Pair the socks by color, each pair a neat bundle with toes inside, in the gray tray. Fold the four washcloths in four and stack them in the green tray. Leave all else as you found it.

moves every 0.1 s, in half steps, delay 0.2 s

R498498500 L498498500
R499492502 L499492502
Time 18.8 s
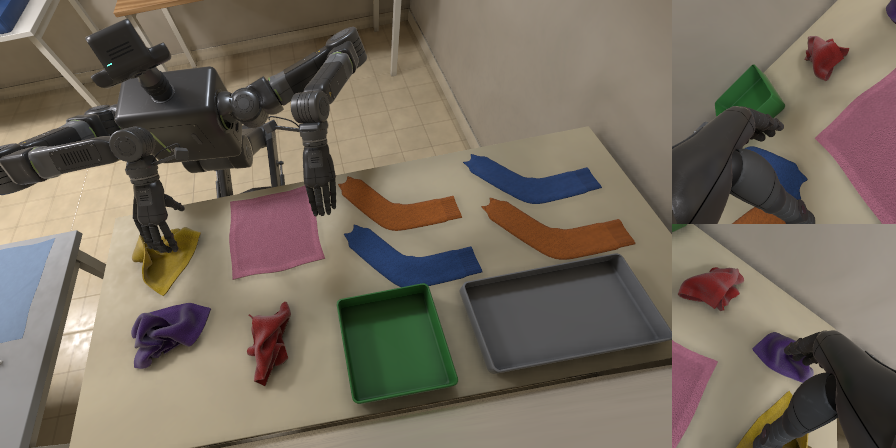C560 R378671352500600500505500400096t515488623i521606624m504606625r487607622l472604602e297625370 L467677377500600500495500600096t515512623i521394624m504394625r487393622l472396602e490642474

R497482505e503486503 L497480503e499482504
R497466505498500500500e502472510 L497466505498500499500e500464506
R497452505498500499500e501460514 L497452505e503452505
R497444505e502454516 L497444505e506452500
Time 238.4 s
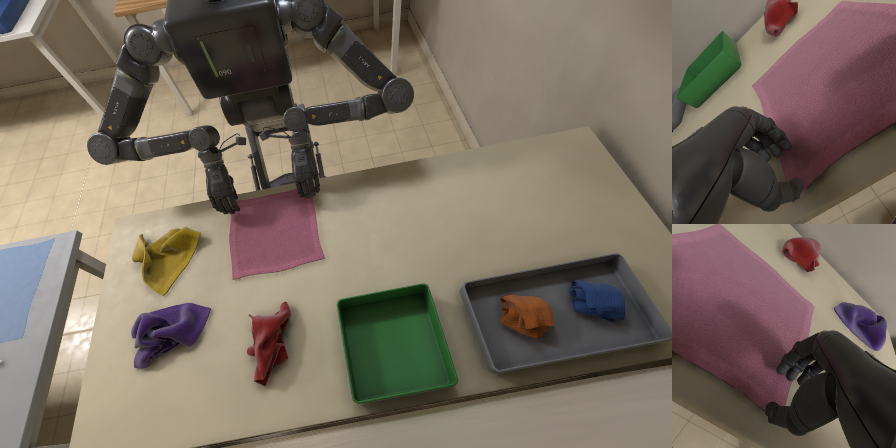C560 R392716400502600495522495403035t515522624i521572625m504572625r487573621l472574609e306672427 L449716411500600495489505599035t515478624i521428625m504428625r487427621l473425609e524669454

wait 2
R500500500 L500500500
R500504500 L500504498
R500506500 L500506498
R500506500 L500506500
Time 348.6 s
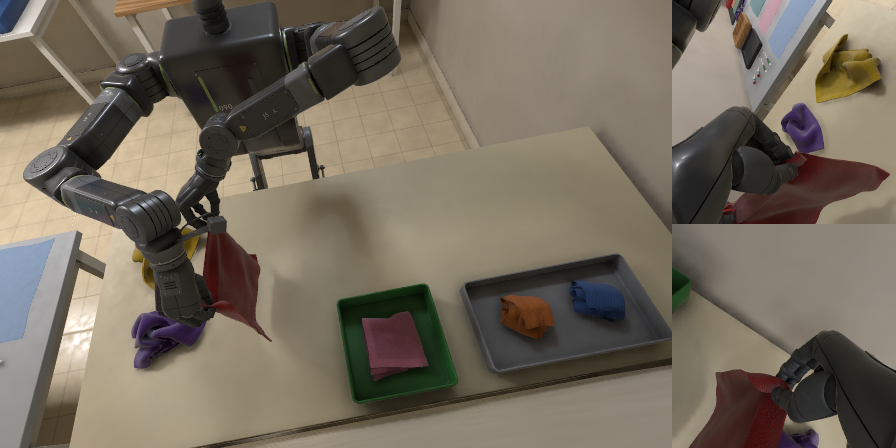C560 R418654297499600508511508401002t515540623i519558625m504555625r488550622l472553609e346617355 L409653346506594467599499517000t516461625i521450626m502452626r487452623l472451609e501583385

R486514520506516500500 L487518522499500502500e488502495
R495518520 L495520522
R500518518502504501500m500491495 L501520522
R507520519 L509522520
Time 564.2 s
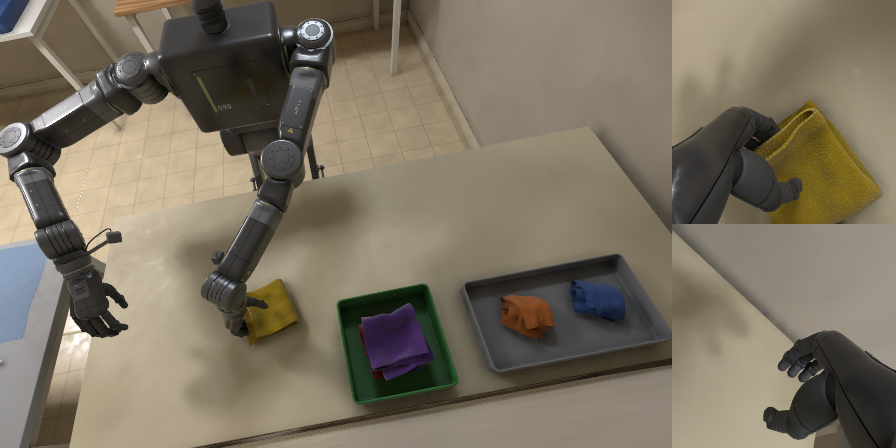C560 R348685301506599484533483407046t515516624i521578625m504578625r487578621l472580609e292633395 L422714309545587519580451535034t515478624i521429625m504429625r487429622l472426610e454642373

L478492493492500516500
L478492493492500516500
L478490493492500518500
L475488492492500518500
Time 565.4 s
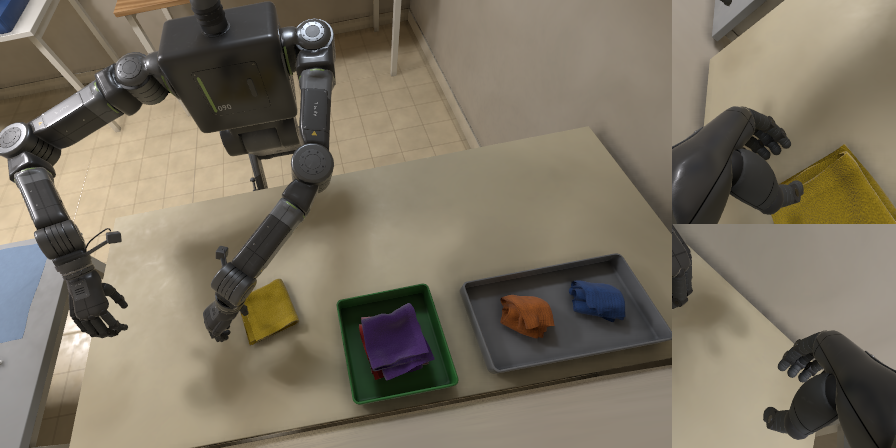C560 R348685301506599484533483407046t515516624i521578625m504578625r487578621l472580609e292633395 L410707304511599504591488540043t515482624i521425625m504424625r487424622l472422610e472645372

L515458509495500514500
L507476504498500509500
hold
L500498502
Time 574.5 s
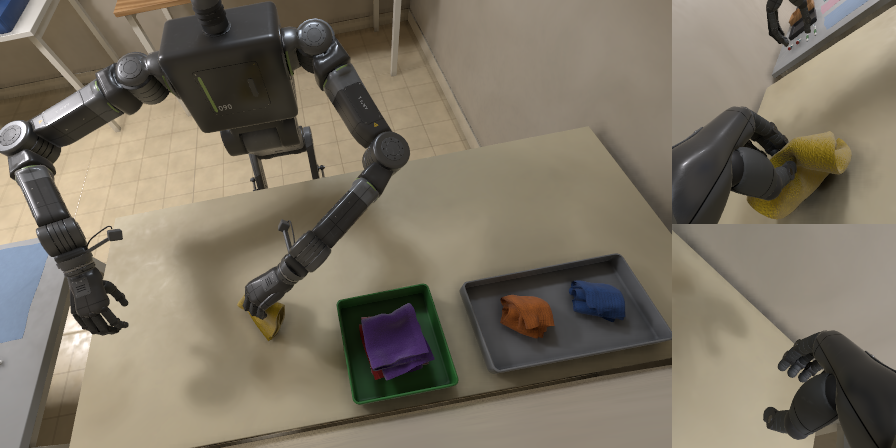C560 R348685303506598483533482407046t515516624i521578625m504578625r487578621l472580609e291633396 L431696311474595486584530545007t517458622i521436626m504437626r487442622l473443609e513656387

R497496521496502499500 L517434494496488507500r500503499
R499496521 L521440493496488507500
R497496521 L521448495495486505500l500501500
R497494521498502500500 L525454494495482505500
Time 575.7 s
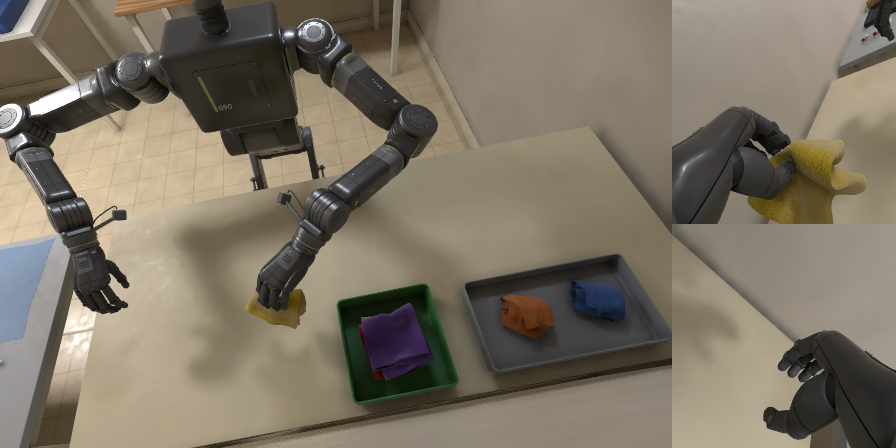C560 R345684314507597478529476407046t515516624i521578625m504578625r487578621l472580609e285629408 L449666305473591468560541568007t516458622i523437626m505437627r487442623l473444609e528643394

R496496526498502499500 L569474489497478503500
R496496526 L567480487496480501500
R498496523496502499500 L566484484496478501500l500501500
R497494521 L564488482497478503500
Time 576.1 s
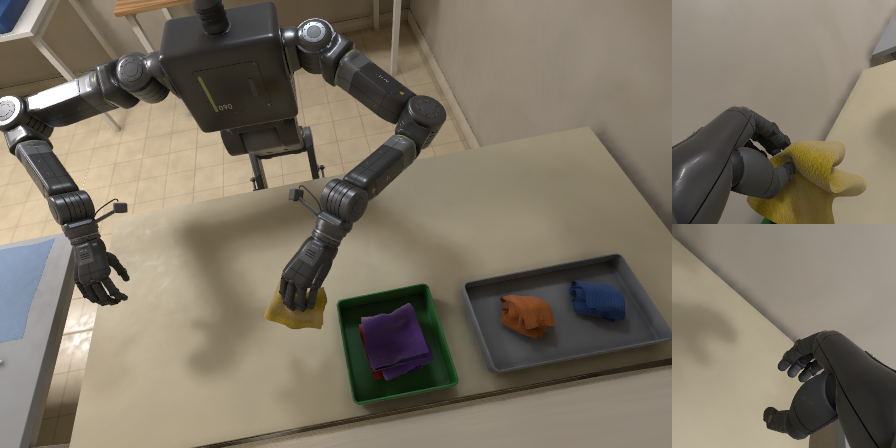C560 R344683319508597475528474408046t515516624i521578625m504578625r487578621l472580609e283627413 L462661302477590463548544576007t515458622i523437627m505437627r487442623l473444609e533642399

R498496523 L563494480499476502500r501508497e511494512
R496496524498500500500 L563496480498476500500
R496496524 L565494478496476501500
R496496524498502499500 L568496475496476501500m500513494
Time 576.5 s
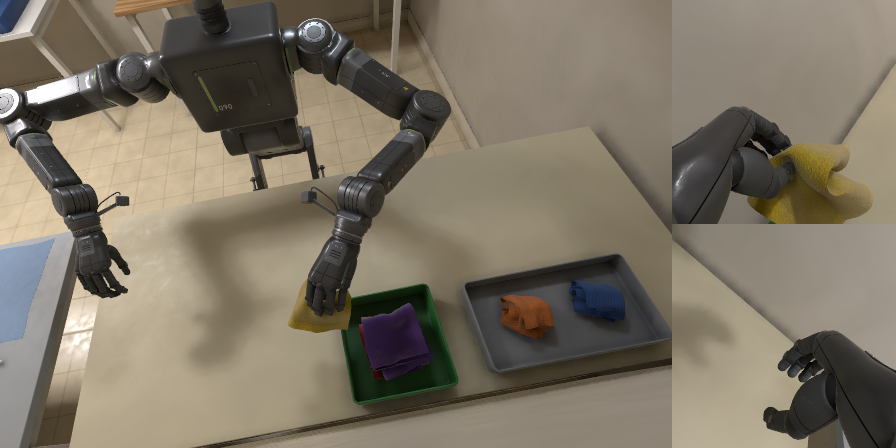C560 R343683323508596473527472408046t515516624i521578625m504578625r487578621l472580609e282625417 L475659298482589458536546581006t514458622i523437627m505437627r487442623l473445609e536641402

R497496521498502499500 L569496472498478500500
R497496521 L569498470498478499500t505475488
R495496522498500500500 L568496469496476499500
R496496524498502499500 L564496468496474501500
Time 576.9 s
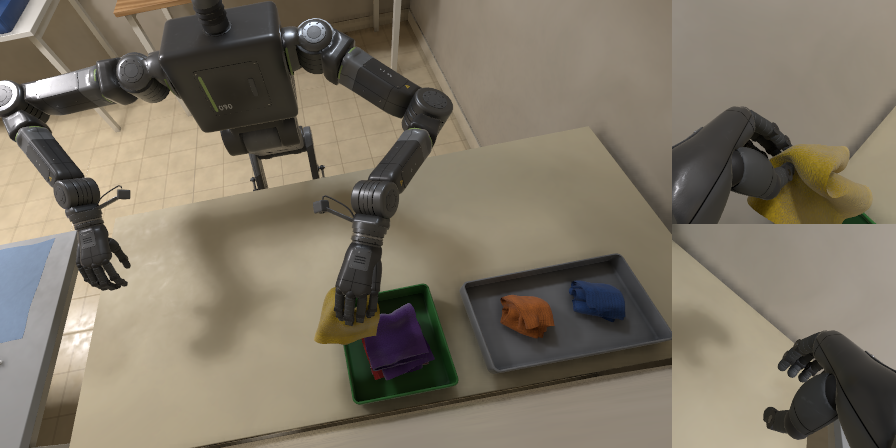C560 R342683328508596472526471408046t515516624i521578625m504578625r487578621l472580609e281623421 L489658293488588454522547585006t514458622i523437627m504437627r487443623l473445609e537641403

R497498521496502499500 L560496469498474500500i497522492
R497498519 L552496470498474500500
R496496517498500499500 L545496472496472499500i498522491
R498496515498502499500 L534498473494472500500
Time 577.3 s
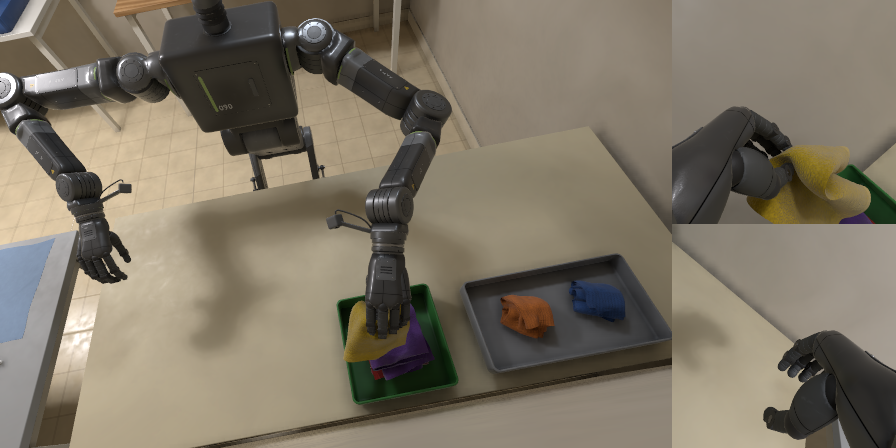C560 R341682332508595470525469408046t515516624i521578625m504578625r487578621l472580609e281620425 L502658286496587452508548587006t513458622i522438627m504437627r487443623l473445609e536642402

R498498515 L527500475494478500500
R499498513 L521502476494484500500
R499496513498500500500 L519506479494490500500t507474487
R499496511 L514510480492494500500
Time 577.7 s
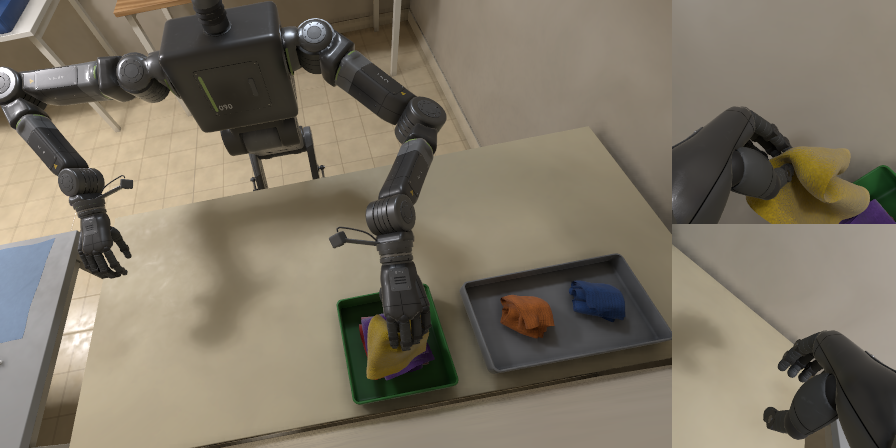C560 R340682335508594468524467409046t515516624i521578625m504578625r487578621l472580609e281618428 L510658280505586449493551586006t512459622i521439627m504437627r487443623l473445609e532643398

R499496511498500499500 L514512482491494498500
R500498508 L511512485491494498500e492506494
R500498508 L507508488e493506496
R500498506500502500500 L506504492496498499500e495506497
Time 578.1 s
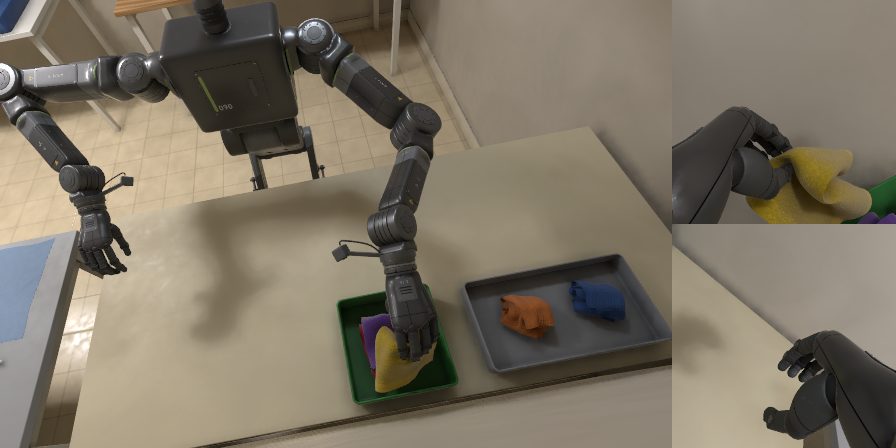C560 R340682337509594467524466409046t515516624i521578625m504578625r487578621l472580609e280617430 L513660276508584446488555583006t512459622i521439627m504437627r487443623l473445609e530646396

L503500497496498501500e498504500
R500498502 Le500502502
hold
hold
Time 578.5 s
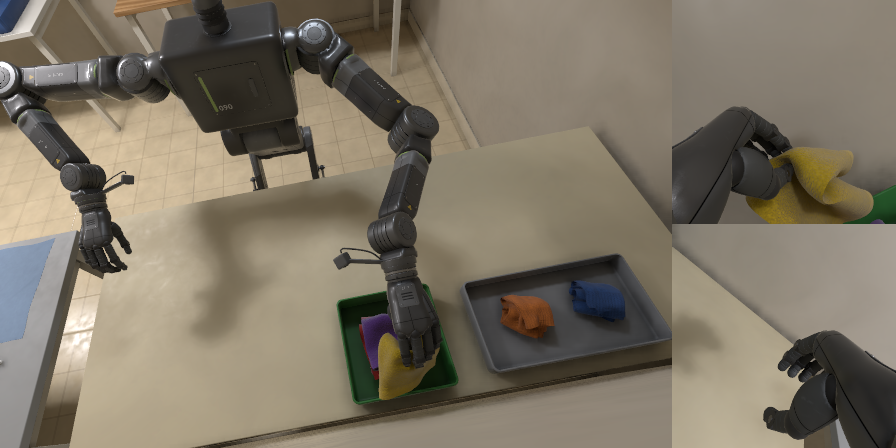C560 R340682338509594467523466409046t515516624i521578625m504578625r487578621l472580609e280617431 L514661274510582443487557581006t512459622i521439627m504437627r487443623l473445609e529646396

hold
hold
hold
hold
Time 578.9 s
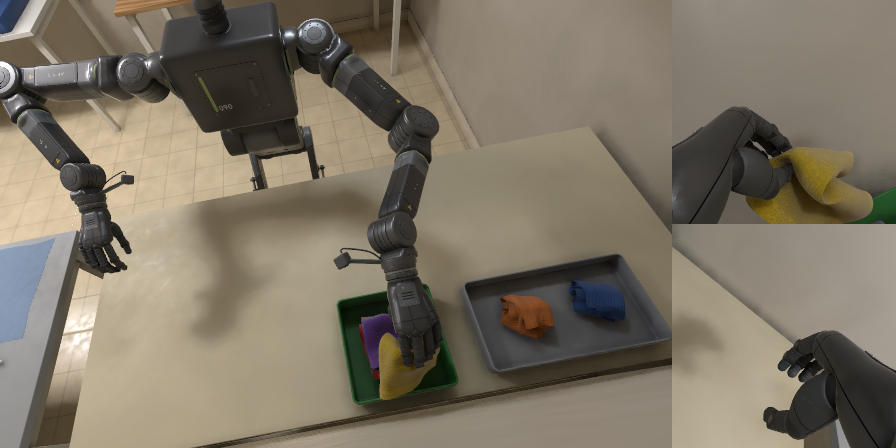C560 R340682338509594467523466409046t515516624i521578625m504578625r487578621l472580609e280617431 L514661274510582443486558581006t512459622i521439627m504437627r487443623l473445609e529646396

hold
hold
hold
hold
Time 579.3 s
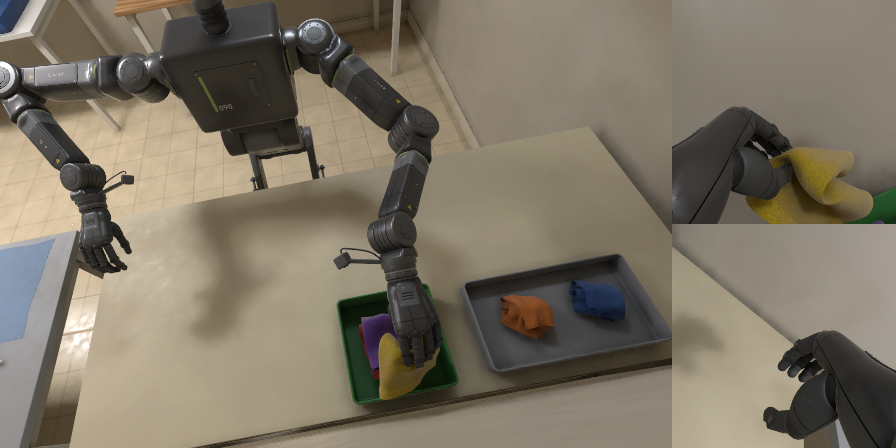C560 R340682338509594467523466409046t515516624i521578625m504578625r487578621l472580609e280617431 L514661274510582443487558581006t512459622i521439627m504437627r487443623l473445609e529646396

L504500499500506500500
L509500496498514500500
L514498490498520500500
L516498490496524499500
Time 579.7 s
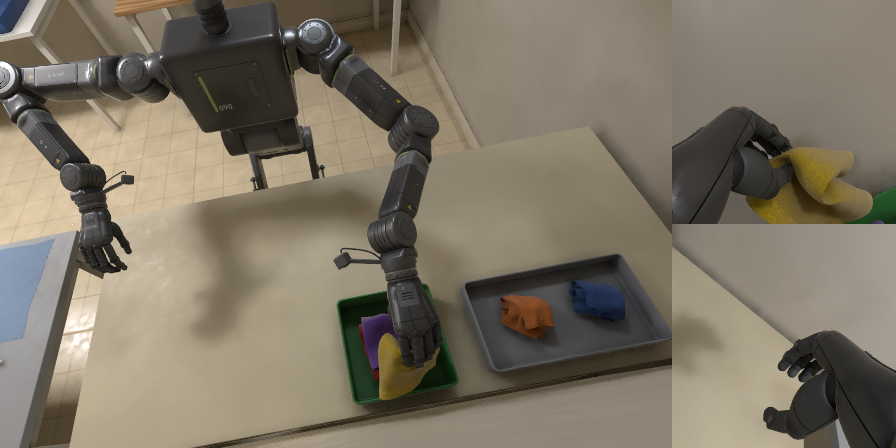C560 R340682338509594467523466409046t515516624i521578625m504578625r487578621l472580609e280617431 L514661274509582443488557581006t512459622i521439627m504437627r487443623l473445609e529646396

L514498490496524501500
L513500493498524500500
L513496493498522500500
L511498495498520500500e497482488
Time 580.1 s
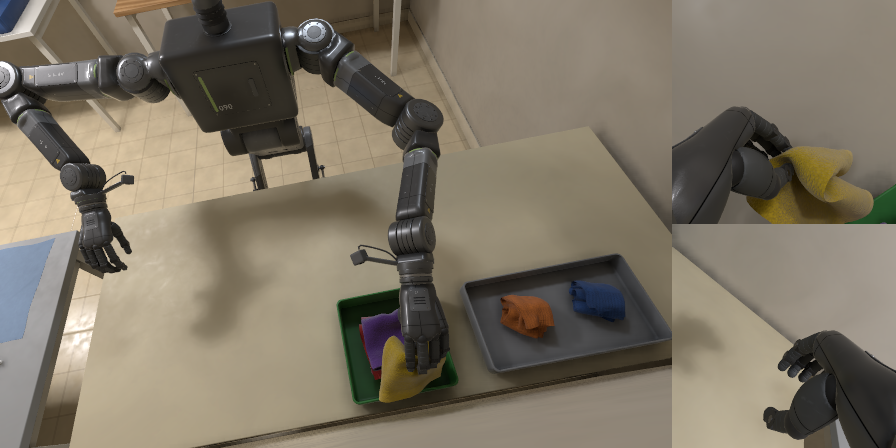C560 R340682338509594467523466409046t515516624i521578625m504578625r487578621l472580609e280617431 L517662271500581441500559581006t513458622i521438627m504437627r487443623l473445609e531641396

L509496496496520501500e491502490
L505498495496522501500
L505496497496520501500
L502504500496518501500
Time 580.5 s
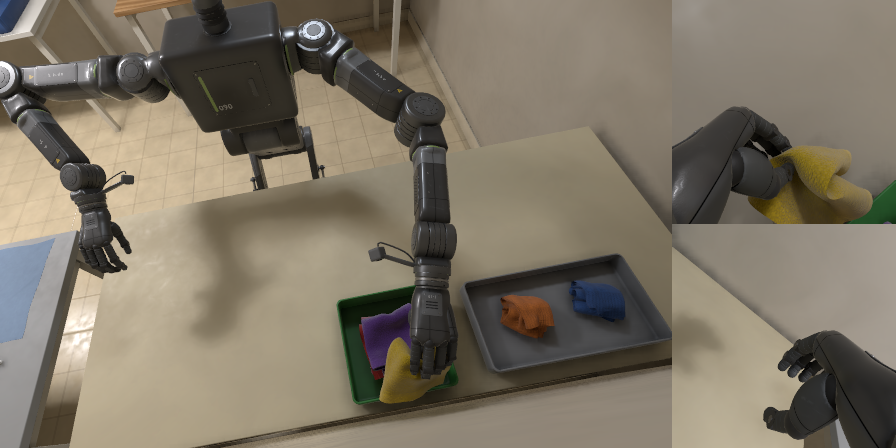C560 R340682338509594467523466409046t515516624i521578625m504578625r487578621l472580609e280617431 L518661270491580441512560579006t513458622i521438627m504437627r487443623l473445609e531637394

L502508501496514501500
L501516504496510501500
L501520504496502501500
L500518506
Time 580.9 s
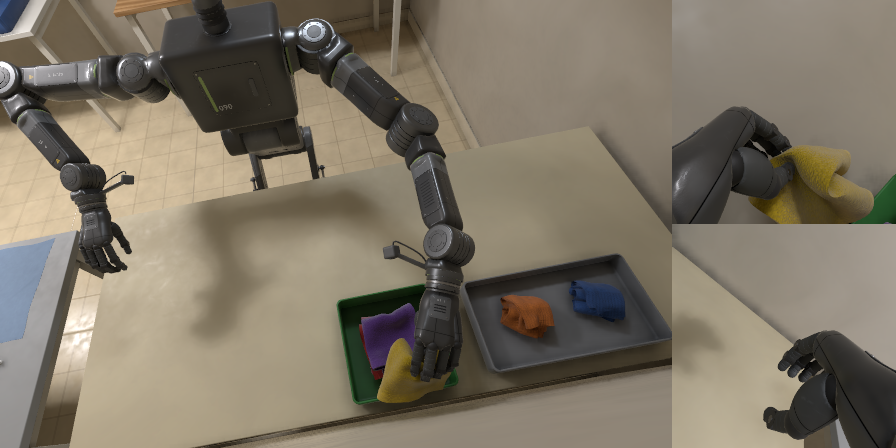C560 R340682338509594467523466409046t515516624i521578625m504578625r487578621l472580609e280617431 L519662269484579441521561576006t514458622i521438627m504438627r488444623l473445609e527642392

L498514509500494500500
L496506516500492500500
L491504523500492500500
L488504528500492500500
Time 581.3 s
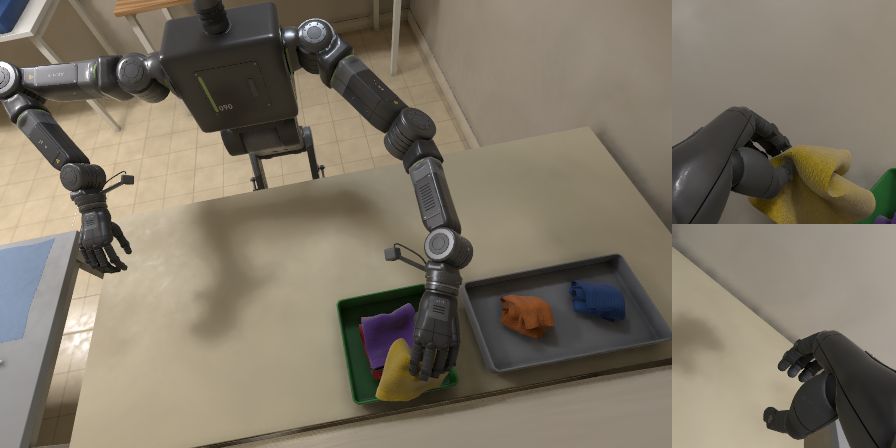C560 R340682337509594467523466409046t515516624i521578625m504578625r487578621l472580609e280617431 L519666270483578440521562575006t514458622i521438627m504438627r488444623l473445609e527645393

L487504530502490500500
L487506530502490500500e533466527
L489508532502492500500e527480526
L487514532504492501500e516514525
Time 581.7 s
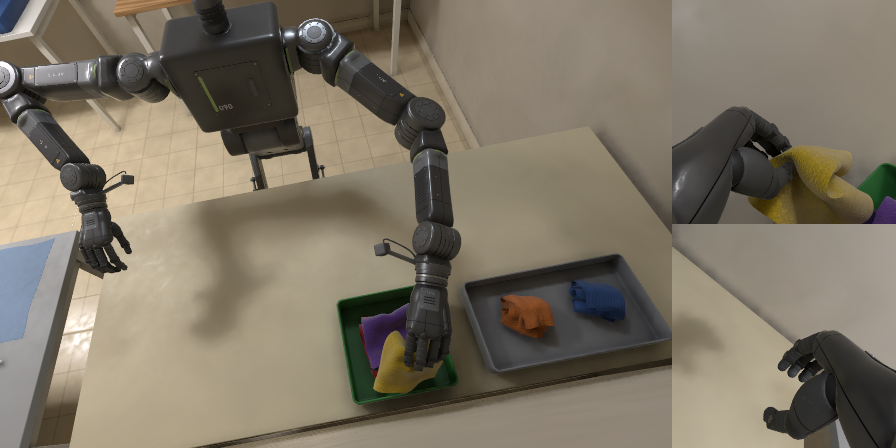C560 R340682338509594467523466409046t515516624i521578625m504578625r487578621l472580609e280617431 L517668274488579440517562577006t514458622i521438627m504437627r488444623l473445609e533642399

L489516530506490500500e508534525
L489520530508488500500e504542524
L493518529506488500500
L494516524504490501500
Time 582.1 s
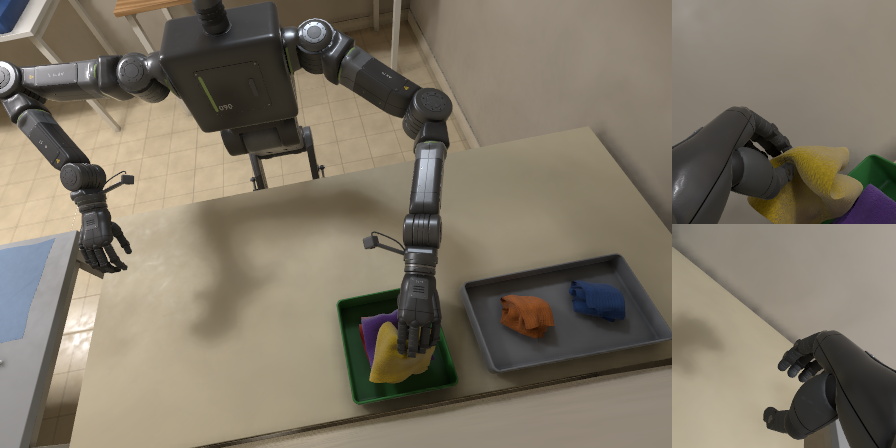C560 R340682338509594467523466409046t515516624i521578625m504578625r487578621l472580609e280617431 L514670281491581441512559580006t514458622i521438627m504438627r488444623l473445609e537642404

L496510517504492499500
hold
L499500502
hold
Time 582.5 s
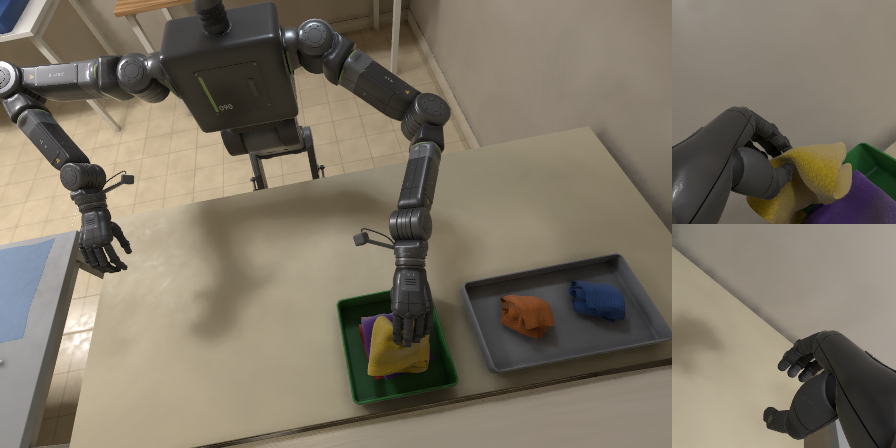C560 R340682338509594467523466409046t515516624i521578625m504578625r487578621l472580609e280617431 L513674285495583444507556583006t513459622i521438627m504438626r488444623l473445609e538649408

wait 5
L502498500
hold
hold
hold
L497498505
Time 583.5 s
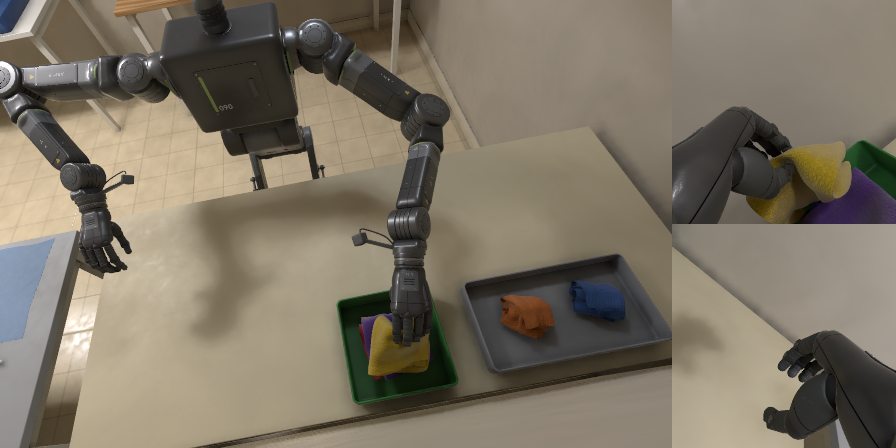C560 R340682338509594467523466409046t515516624i521578625m504578625r487578621l472580609e280617431 L513674285496583445507556583006t513459622i521438627m504438626r488444623l473445609e537649408

L494496510498496500500
L491494515
L490492517500494500500
L488492519500494500500
L486492520500492500500
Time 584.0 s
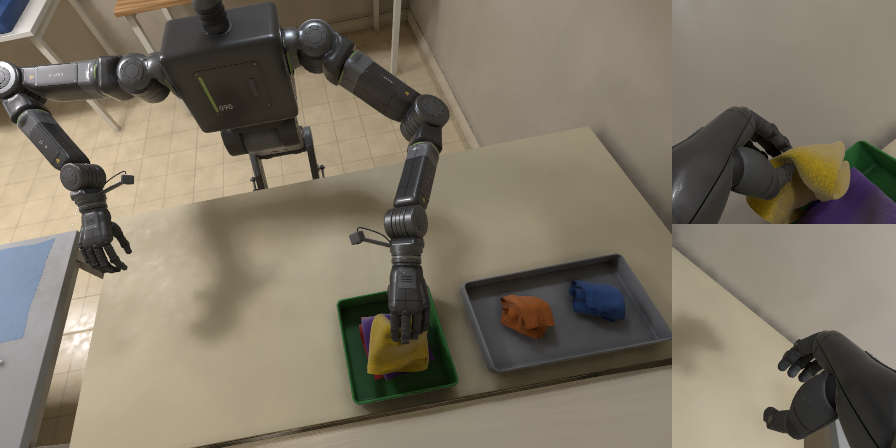C560 R340682338509594467523466409046t515516624i521578625m504578625r487578621l472580609e280617431 L511674287497583444505556583006t513459622i521438627m504438626r488444623l473445609e537650409

L488492519499492502500
L490492517499494502500
L492496516500496500500
L493494512500496500500
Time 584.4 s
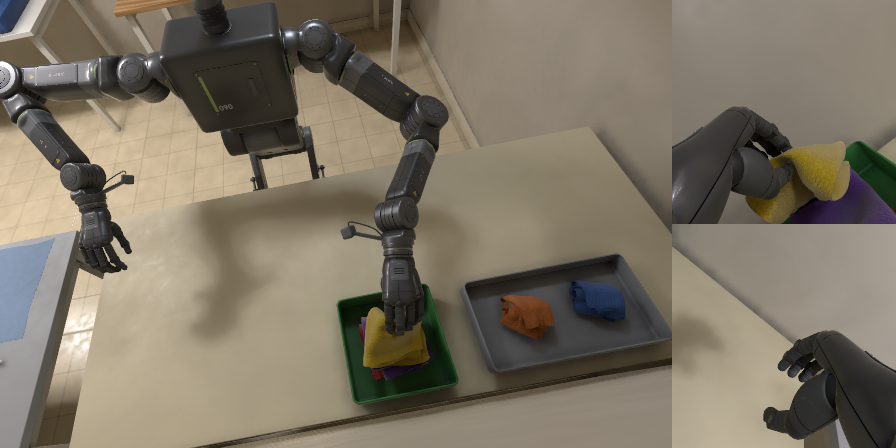C560 R340682338509594467523466409046t515516624i521578625m504578625r487578621l472580609e280617431 L509672291499583444501556583006t513459622i521438627m504438626r487444623l473445609e538653411

hold
L499498502
hold
hold
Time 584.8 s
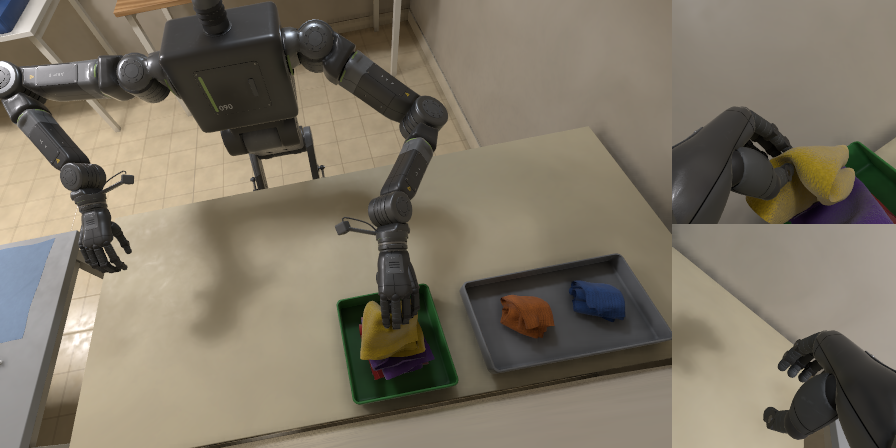C560 R340682338509594467523466409046t515516624i521578625m504578625r487578621l472580609e280617431 L507672293500583444499556583006t513459622i521438627m504438626r487443623l473445609e538654412

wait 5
L504506499498498499500
L506514499496498499500
L505522497494496500500
L507524496492496500500
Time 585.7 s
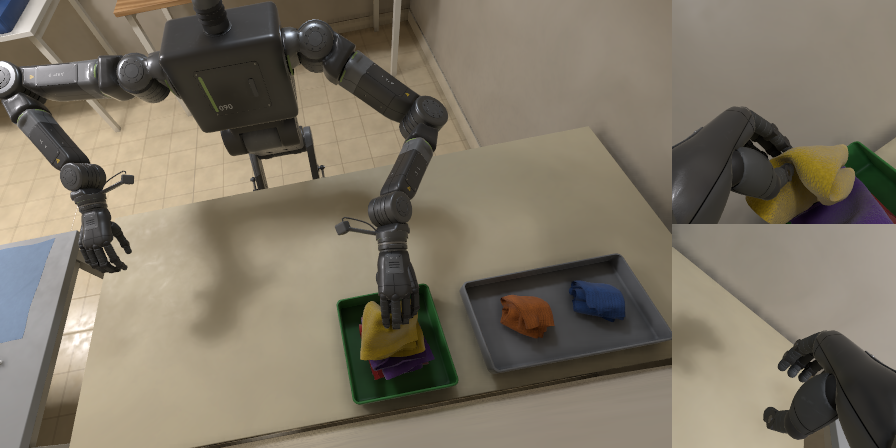C560 R340682338509594467523466409046t515516624i521578625m504578625r487578621l472580609e280617431 L508672293501583444499556583006t513459622i521438627m504438626r487443623l473445609e538655412

L507528496492496500500
L510528500494496500500
L508528500498496500500
L507526502502496501500
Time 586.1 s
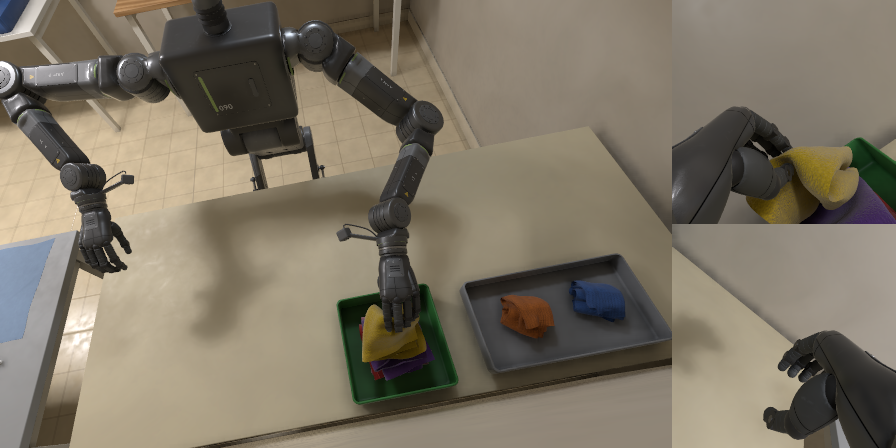C560 R340682338509594467523466409046t515516624i521578625m504578625r487578621l472580609e280617431 L509676292502580440498560580006t513459622i521438627m504437626r487443623l473445609e536660414

L505526503506494500500
L505526503508494500500
L503522503506496500500
L503518503504498501500
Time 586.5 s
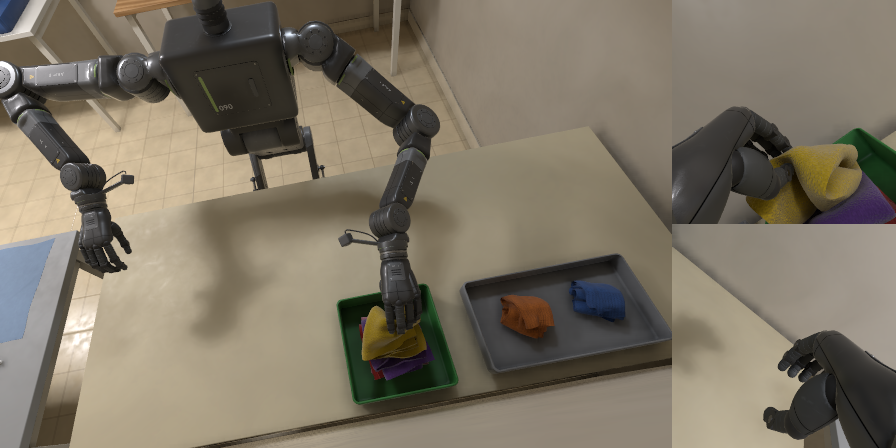C560 R340682338509594467523466409046t515516624i521578625m504578625r487578621l472580609e280617431 L510683292504581441495559580006t512459622i521438627m504437626r487443623l473445609e534663414

L502510501
hold
hold
hold
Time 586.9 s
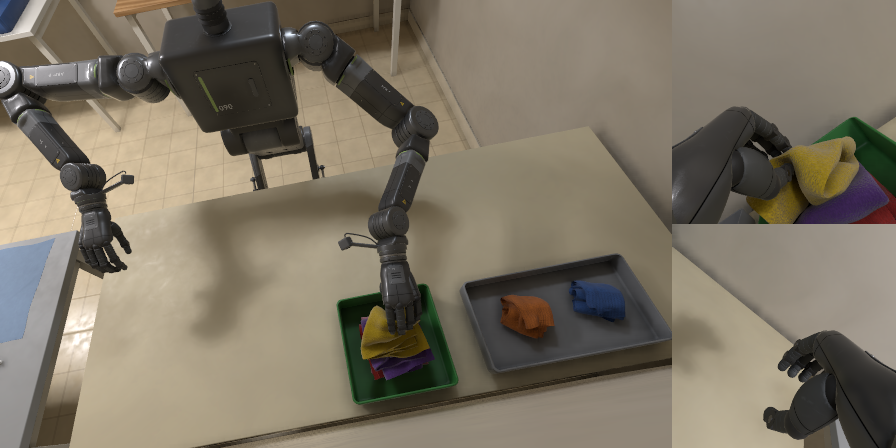C560 R340682338509594467523466409046t515516624i521578625m504578625r487578621l472580609e280617431 L511687293504583444494556582006t512459622i521438626m504438626r487443623l473445609e534664414

L502488500
L501476498500502500500
L503464495498502500500
L502458493496504501500e513472493
L504456493496504499500e513470493
